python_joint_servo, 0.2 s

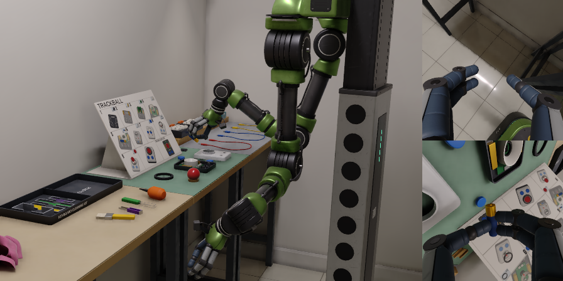R joints -15 10 116 -9 -107 -63, 568 -45 891, 44 57 -69, -2 78 63, 5, tips 0 -10 128, 12 12 131, -12 12 130. L joints 93 -11 97 49 -101 28, 211 552 659, 44 37 -82, 64 -77 0, 44, tips 0 31 145, 12 -30 147, -12 -30 146. Torso joints 540. Base. Camera -529 1839 1379, 46 -86 -22, -88 -48 2
right.servo_j([-0.261, 0.172, 2.030, -0.160, -1.864, -1.104])
right.gripper.move(0.005)
right.move_thumb(0.000, -0.010, 0.128)
right.move_index(0.012, 0.012, 0.131)
right.move_middle(-0.012, 0.012, 0.130)
left.servo_j([1.615, -0.192, 1.685, 0.853, -1.768, 0.481])
left.gripper.move(0.044)
left.move_thumb(0.000, 0.031, 0.145)
left.move_index(0.012, -0.030, 0.147)
left.move_middle(-0.012, -0.030, 0.146)
torso.move(0.540)
base.move(0.000, 0.000, 0.000)

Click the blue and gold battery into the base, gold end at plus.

right.servo_j([-0.361, 0.181, 2.046, -0.285, -1.843, -1.492])
right.gripper.move(0.000)
right.move_thumb(0.000, -0.003, 0.124)
right.move_index(0.012, 0.001, 0.124)
right.move_middle(-0.012, 0.001, 0.123)
